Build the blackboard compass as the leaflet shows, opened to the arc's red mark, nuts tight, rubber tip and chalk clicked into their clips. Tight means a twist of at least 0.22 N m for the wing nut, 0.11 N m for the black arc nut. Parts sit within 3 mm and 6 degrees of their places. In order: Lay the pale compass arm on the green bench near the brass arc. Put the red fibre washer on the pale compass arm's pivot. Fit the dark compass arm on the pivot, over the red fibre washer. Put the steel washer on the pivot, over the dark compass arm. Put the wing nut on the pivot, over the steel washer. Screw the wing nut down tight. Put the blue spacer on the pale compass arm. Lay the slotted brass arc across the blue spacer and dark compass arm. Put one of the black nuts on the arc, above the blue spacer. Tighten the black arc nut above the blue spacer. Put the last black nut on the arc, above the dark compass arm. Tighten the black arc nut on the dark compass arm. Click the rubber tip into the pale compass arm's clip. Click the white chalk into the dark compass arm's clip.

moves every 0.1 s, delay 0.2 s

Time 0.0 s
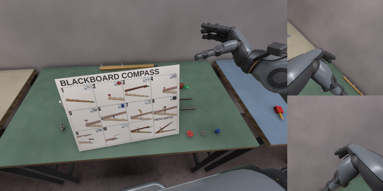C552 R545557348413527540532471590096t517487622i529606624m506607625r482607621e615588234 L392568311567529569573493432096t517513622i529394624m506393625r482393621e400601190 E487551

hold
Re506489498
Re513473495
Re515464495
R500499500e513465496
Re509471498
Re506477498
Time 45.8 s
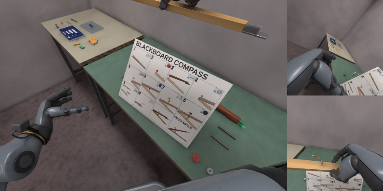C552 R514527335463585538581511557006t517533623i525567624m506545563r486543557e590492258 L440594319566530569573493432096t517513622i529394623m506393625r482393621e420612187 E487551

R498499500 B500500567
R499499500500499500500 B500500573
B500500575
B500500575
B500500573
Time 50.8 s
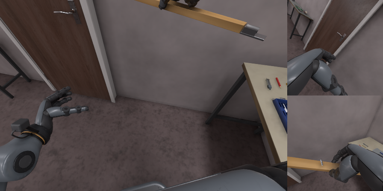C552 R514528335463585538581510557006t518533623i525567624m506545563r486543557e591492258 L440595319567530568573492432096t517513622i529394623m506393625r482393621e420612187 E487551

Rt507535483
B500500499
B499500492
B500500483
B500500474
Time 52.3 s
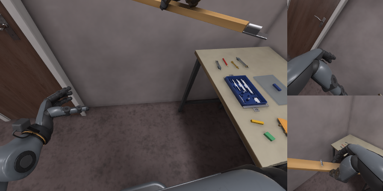C552 R514528335463585538581510557006t517533623i525567624m506545563r486543557e591492258 L440595319567530569573493432096t517513622i529394623m506393625r482393621e420612187 E487551

B500500418
B500500416
R500500500 B500500415
L501499500 B500500415
B500500415
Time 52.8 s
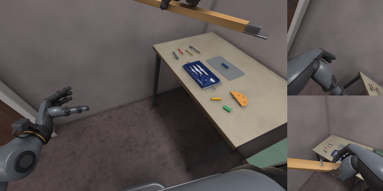C552 R514528335463585538581510557006t517533623i525567624m506545563r486543557e591493258 L440595319567530569573493432096t517513622i529394623m506393625r482393621e420612187 E487551

B500500416
B500501417
B500501420
B501501422
B501501426
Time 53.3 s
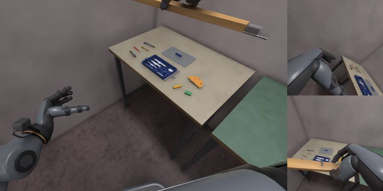C552 R514528335462585538581510557006t517533623i525567624m506545563r486543557e590493261 L440594320567530569573493432096t517513622i529394623m506393625r482393621e421612185 E487551

B500501430
B500501435
L499500499 B500501441
L499500499 B500501447
R499500500 B500501453
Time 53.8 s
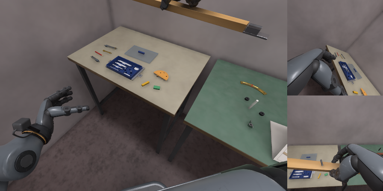C552 R514527335462585538581510557006t517533623i525567624m506545563r486543557e590493260 L440594320567530569573493432096t517513622i529394623m506393625r482393621e421612186 E487551

B500501459
B501501465
B501501472
R499499500 L499500500 B500501480
B500501487
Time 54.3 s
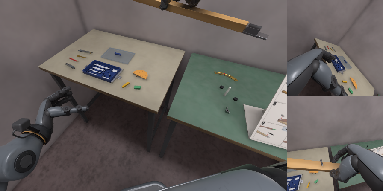C552 R514528335462585538581510557006t517533623i525567624m506545563r486543557e590492259 L440594319566530569573493432096t517513622i529394623m506393625r482393621e421612186 E487551

R499499499 L499500498
hold
hold
hold
hold
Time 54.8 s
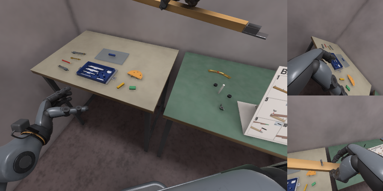C552 R514527335463585538581510557006t517533623i525567624m506545563r486543557e591492258 L440595319566530569573493432096t517513622i529394623m506393625r482393621e420612187 E487551

B500500500 E499500
E484497
E456491
E422485
E395479
E384477
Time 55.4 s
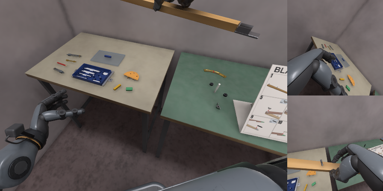C551 R503528336459585534575510565006t517533623i525567624m506545563r486543557e587493267 L431595313559530575580493440096t517513622i529394623m506393625r482393621e425612179 E482550

E392479
E418484
hold
hold
hold
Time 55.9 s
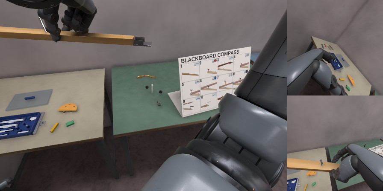C545 R448530322447585508531510595006t517533623i525567624m506545563r486543557e555495306 L398597265512530595599493489096t517513622i529394623m506393625r482393621e462614147 E451544

hold
hold
hold
hold
R502501502500497500500
R505504504500493500500
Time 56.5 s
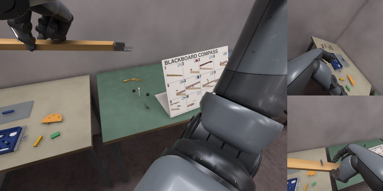C544 R444530320447585506527510596006t517533623i525567624m506545563r486543557e552495309 L397597261508530595600493494096t517513622i529394623m506393625r482393621e465615146 E448543

R509508507500487500500
R513511509500482500500
R516514512500478500500
R517516513500475500500
R517518514499473500500
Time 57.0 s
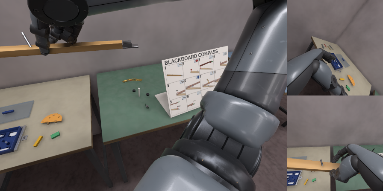C544 R448534322447585494505510599006t517533623i525567624m506545563r486543557e559504318 L397597261508530595600493494096t517513622i529394623m506393625r482393621e465615146 E448543

R517518514499472500500
R517518514500472500500
R517518513500472500500e507564509
R515519513500472500500e505553502
R513519514500472500500
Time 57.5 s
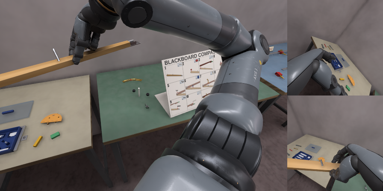C544 R457544328457584467455512588006t517533623i525567624m506545563r486543557e568543336 L397597260508530595600493494096t517513622i529394623m506393625r482393621e465615145 E448543

R509520514500472499500
R506521515500472499500
R504522515500472500500
R503522515501472500500
R503522515501472499500
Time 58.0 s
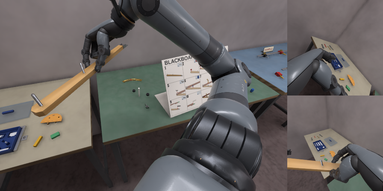C544 R464556336483584448414513549006t517533623i525567624m506545563r486543557e567565337 L397597261508530595600493494096t517513622i529394623m506393625r482393621e465615145 E448543

R502522515500472499500
R502523515500472500500
R502523515501473500500
R502522514501473500500
R502522513500472499500
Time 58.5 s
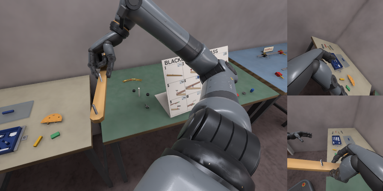C544 R466568344512584447401513499006t517533623i525566624m506545563r486543557e558567341 L397597261508530595600493494096t517513622i529394623m506393625r482393621e465615145 E448543

R502523513500472499500e475496510
R501523513501472500500e478485510
R501522513501472500500e477485509
R500521513501472500500e472487509
R497522513501472500500e470487508
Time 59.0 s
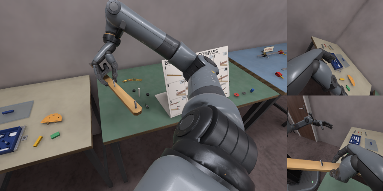C544 R468579351535584458412514454006t517533623i525566624m506545563r486543557e547565346 L397597261508530595600493494096t517513622i529394623m506393625r482393621e465615145 E448543

R496523512501472500500e468489507
R495523511501472500500e471483505
R495522512501472500500e470475504
R495522512501472500500e469472502 Le501498499
R496523512501472500500e469475500 Le500500500
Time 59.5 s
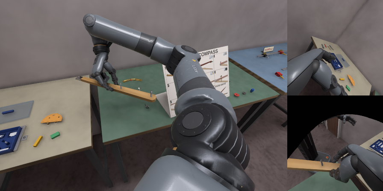C544 R467593360553584485452514413006t517533623i525566624m506545563r486543557e528555350 L397598261508530595600493494096t517513622i529394623m506393625r482393621e466615145 E448543

R497523512502472499500e470481498
R497522512502472499500e472488497
R497522512501472500500e476496497
R496522512501472500500e480499496
R495523512501471500500e479498496
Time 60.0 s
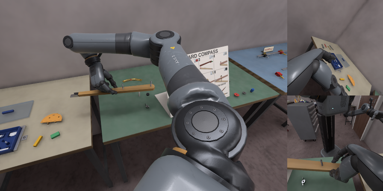C544 R465604367554583511496516401006t517533623i525566624m506545563r486543557e516547349 L397597261508530595600493494096t517513622i529394623m506393625r482393621e466615146 E448543

R494521512501471500500e479492495
R492520511501472500500e481490494
R490518511501472500500e484496495
R487518511501472500500e488504496
R486518510501472500500e491506497
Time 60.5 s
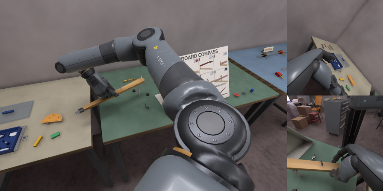C544 R461617376539583540551516416006t517533623i525566624m506545563r486543557e503544347 L397597261508530595600493494096t517513622i529394623m506393625r482393621e466615146 E448543

R485517510501472501500e495504498
R484516510501472501500
R485516510501472500500
R486517510501472500500
R487515510501475500500
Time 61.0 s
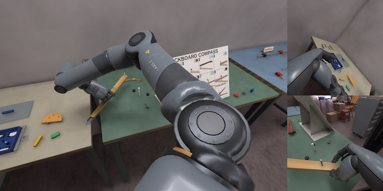C544 R453625381516583554584517449006t517533623i525566624m506545563r486543557e499546346 L397597261508530595600493494096t517513622i529394623m506393625r482393621e465615146 E448543

R489512509500480501500
R494506504500489501500
R499501501
hold
R500500500500500500500
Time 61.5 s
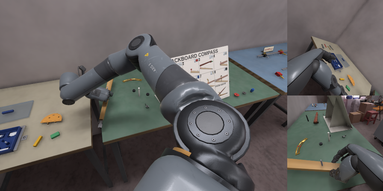C544 R447631385496583556596518480006t517533623i525566624m506545563r486543557e499549346 L397597261508530595600493494096t517513622i529394623m506393625r482393621e465615146 E448543

hold
R500500500500499500500
R499501501501497500500
R498503502501495500500
R498502501500496500500
R499501500500498500500
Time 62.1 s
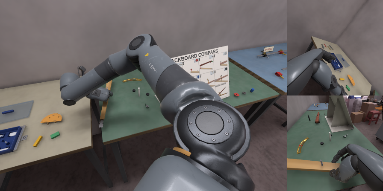C544 R446632386494582556597518483006t517533623i525566624m506545563r486543557e500549346 L397597261508530595600493494096t517513622i529394623m506393625r482393621e465615146 E448543

hold
hold
R502504498500497499500
R504509496499493497500
R505514495499491497500e502501501
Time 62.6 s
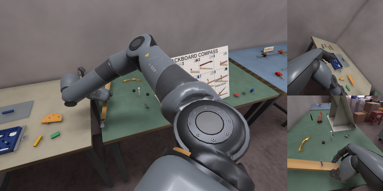C544 R446633386493583556598518487006t517533623i525566624m506545563r486543557e500549346 L397597261508530595600493494096t517513622i529394623m506393625r482393621e465615146 E448543

R504517495500491497500e500502500 Le500498499
R502516496
R501513498500498499500
R500508500
R500506500t507527489i498472488
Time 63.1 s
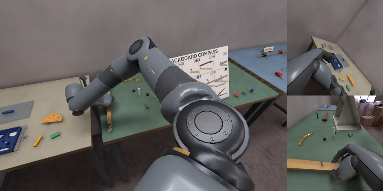C544 R447641384490583554599513499006t516533623i525566624m506545563r486543557e500551346 L397597261508530595600493494096t517513622i529394623m506393625r482393621e465615145 E448543

Rt502509497i499490497
R500502500t500499500i500501500
Rt500499500i500501500
Rt500499500i500502500
Rt500499500i500502500
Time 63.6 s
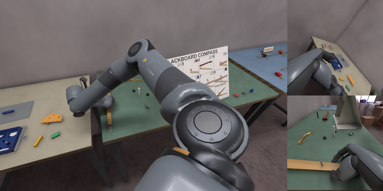C544 R447643384490584554599513499009t516531623i525568625m506545563r486543557e499553346 L397597261508530595600493494096t517513622i529394623m506393625r482393621e465615146 E448543

Rt501493500i501505500m500500502r500499502
Rt501487500i501508500m500499505
Rt501490500i501505500m500500506r500497506
Rt500495500i500501500m500500506r500499508
Ri500498500m500500505r500499508
R502500500i500497500m500499505r500499507
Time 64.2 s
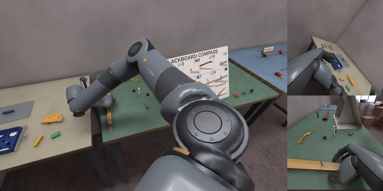C544 R447643384490584554599513499024t517519624i526576625m506545569r487540560e499553346 L397597261508530595600493494096t517513622i529394623m506393625r482393621e465615146 E448543

R502496500t500501500r500500508
R501487501r500501507
R500479501r500502503
R500479499r500501497
R500484499r500500495
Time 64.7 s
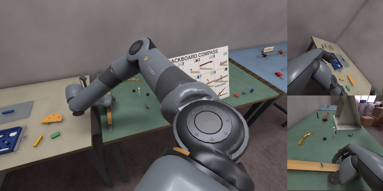C544 R448639384490584554599513499022t517519624i526573625m506544575r487540571e501550346 L397597260508530595600493494096t517513622i529394623m506393625r482393621e465615145 E448543

R500492500
hold
hold
hold
R500496500
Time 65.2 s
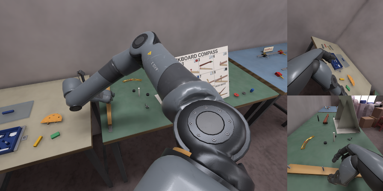C544 R448633384490584554599513499022t517520624i526573625m506544575r487540567e502547347 L397597261508530595600493494096t517513622i529394623m506393625r482393621e465615145 E448543

R500493499500501500500
R500489497500505500500
R499487494499509500500
R498485490499515500500
R497484486499520500500
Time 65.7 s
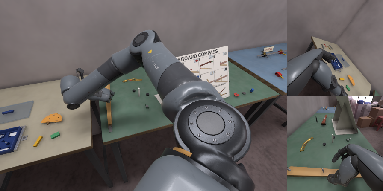C544 R447629383493584554599513492022t517520624i526573625m506544575r487540567e502546346 L397597261508530595600493494096t517513622i529394623m506393625r482393621e465615145 E448543

R496485483499525499500e482498492
R496486481498528499500e479498491
R496487481498529499500e480496490
R497487481498529499500e481491489
R497487482499528500500e484490490
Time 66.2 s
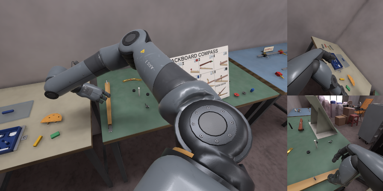C544 R447621373519585550585511449022t517520624i526573625m506544575r487540567e493545343 L397597261508530595600493494096t517513622i529394623m506393625r482393621e465615146 E448543

R497486482499528500500e489496494
R497486482498529499500e494499495
R497487483498529499500
R498487483498529500500
R499487483498529500500
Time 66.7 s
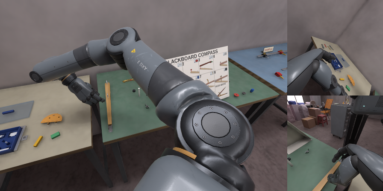C544 R446614363542585531547509412022t517520624i526573625m506544575r487540567e487542339 L397597261508530595600493494096t517513622i529394623m506393625r482393621e465615145 E448543

R499486483498529500500
R499487483498529500500
R498487483498528500500
R499487484499528500500
R499486484499529501500
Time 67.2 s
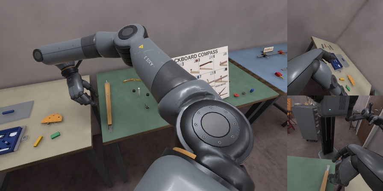C544 R445607352552585503495507400022t517520624i526573625m506544575r487540567e494540343 L397598261508530595600493494096t517513622i529394623m506393625r482393621e465615145 E448543

R500486483499529502500e533483508
R501486483499529502500e538487508
R501486483499529501500e543492507
R501486483499529501500
R500486483499529502500
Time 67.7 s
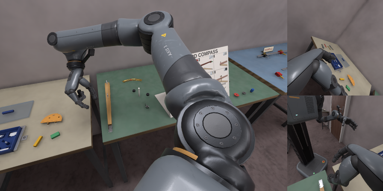C544 R444599342545586476444506417022t517520624i526573625m506544575r487540567e513533347 L397597261508530595600493494096t517513622i529394623m506393625r482393621e465615146 E448543

R501487482499529502500
R501487482499529502500
R502487482499529502500
R502486482499529502500e543488488
R501486482499529501500
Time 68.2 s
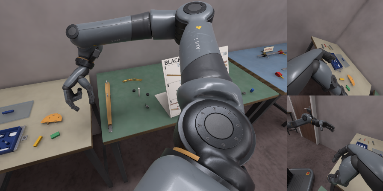C544 R444592332523587456409503458022t517520624i526573625m506544575r487540567e536528345 L397597261508530595600493494096t517513622i529394623m506393625r482393621e465615146 E448543

R501487482499528501500
R501489483500525501500
R501490485500521501500
R501492489499515501500
R500495493499510501500
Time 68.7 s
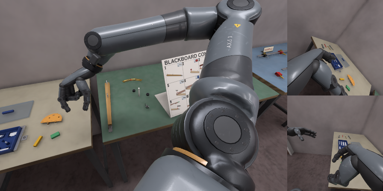C544 R443586323500587451400501502022t517520624i526573625m506544575r487540567e553525339 L397597261508530595600493494096t517513622i529394623m506393625r482393621e465615146 E448543

hold
R500500499
hold
hold
R500500500500501500500 B500500499
B500500493
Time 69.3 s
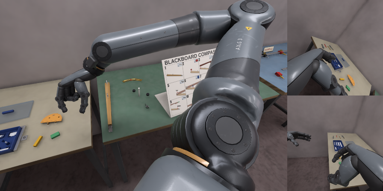C544 R443584320493587450401500514022t517520624i526573625m506544575r487540567e559526337 L397597261508530595600493494096t517513622i529394623m506393625r482393621e465615146 E448543

R500500500500500500500 B500500481
R501500501 B500500466
L501500501 B500500453
B500500442
L501499501 B500500434
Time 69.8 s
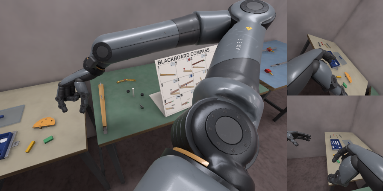C544 R443584321493587451401500515022t517520624i526573625m506544575r487540567e559527337 L397597261508530595600493494096t517513622i529394623m506393625r482393621e465615146 E448543

R501500500 B500500429
B500500425
L500500500 B500500424
B500500425
B500500429
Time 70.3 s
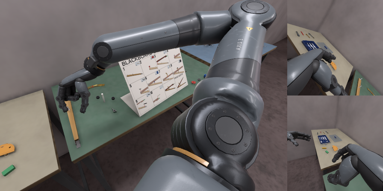C544 R444584321493587451401500515022t517520624i526573625m506544575r487540567e556527338 L397597261508530595600493494096t517513622i529394623m506393625r482393621e468615145 E448543

L500500500 B500500436
B500500445
L500500499 B500500456
B500500468
R499499499 B500500482
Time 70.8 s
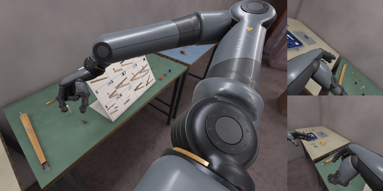C544 R443584321493587450401500515022t517520624i526573625m506544575r487540567e559527336 L397597261508530595600493494096t517513622i529394623m506393625r482393621e465615146 E448543

L499500499
R498500499 L499500498
hold
L500500500
hold
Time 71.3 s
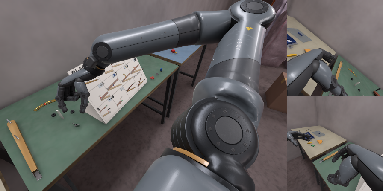C544 R443584320493587451401500514022t517520624i526573625m506544575r487540567e559526336 L397597260508530595600493494096t517513622i529394623m506393625r482393621e465615146 E448543

hold
hold
hold
E514500
E541500
E575500
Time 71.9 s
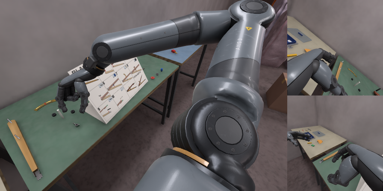C544 R444584321492587451401500516022t517520624i526573625m506544575r487540567e560526336 L397597262509530595599493493096t517513622i529394623m506393625r482393621e464615146 E449543

E602500
E612500
E602501
E574501
hold
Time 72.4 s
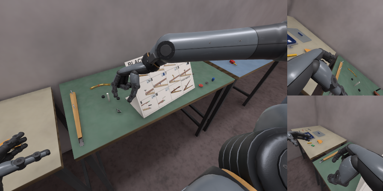C544 R494584336470587460420500560022t517520624i526573625m506544575r487540567e603526295 L424597305552530580585493447096t517513622i529394623m506393625r482393621e430615171 E476544

hold
hold
hold
hold
hold
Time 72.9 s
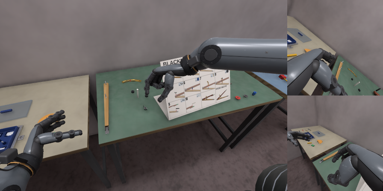C544 R509584335465587465429500571022t517520624i526573625m506544575r487540567e611526279 L436597315563530571576493436096t517513622i529394623m506393625r482393621e422615182 E485544

hold
Rt500499500i500502501
Rt500492501i501510502
Rt500481501i502521501
Rt500473499i502526499
Rt500476497i502521497
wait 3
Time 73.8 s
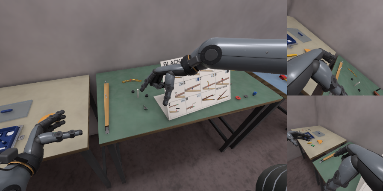C544 R509584335465587465429500571065t517491623i529603625m506544575r487540567e611526279 L436597315563530571576493436096t517513622i529394623m506393625r482393621e422615182 E485544

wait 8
Rt500503501i500499500
R503498501500501500500t500500501i500502499
R506497502t500502501i500501500
R512494504501503499500
R517492507501504498500i500499500
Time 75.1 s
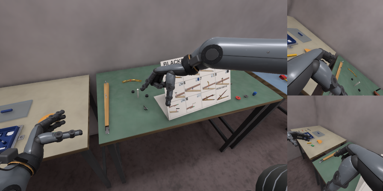C544 R510583336464587465430500571067t517488622i528600625m506544575r487540567e612527278 L436597315563530571576493436096t517513622i529394623m506393625r482393621e422615182 E485544

R521489508501505498500t500502500i500498500
R523487509502506498500t500510502i499491502m500500499r500500499
R524487510502507499500t500504501i500499500m500500501r500500499
R525487510502507498500t500506500i500497499r500500501
R526487510501506498500m500500501r500500501
